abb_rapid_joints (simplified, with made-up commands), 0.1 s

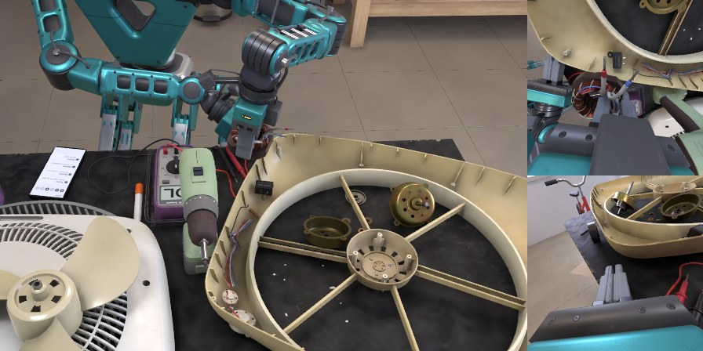R joints 67 -22 -91 69 -143 28 34, 358 384 24, 22 88 -42, 97 -24 0, 5. L joints 93 53 -72 74 94 -108 105, 511 348 139, -2 -12 -99, 99 -15 0, 20. Torso joints 12. Camera 1368 483 869, -73 -9 -68, -15 99 4
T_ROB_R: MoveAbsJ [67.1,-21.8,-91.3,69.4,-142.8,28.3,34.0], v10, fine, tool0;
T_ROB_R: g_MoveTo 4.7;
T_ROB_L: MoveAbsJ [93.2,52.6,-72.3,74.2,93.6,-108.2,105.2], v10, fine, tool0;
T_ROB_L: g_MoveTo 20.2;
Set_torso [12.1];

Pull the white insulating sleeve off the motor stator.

T_ROB_R: MoveAbsJ [66.5,-21.8,-91.5,69.0,-143.2,27.9,33.8], v40, fine, tool0;
T_ROB_R: g_MoveTo 19.7;
T_ROB_L: MoveAbsJ [93.4,52.4,-72.3,74.0,93.7,-108.6,105.2], v20, fine, tool0;
T_ROB_L: g_MoveTo 0.2;
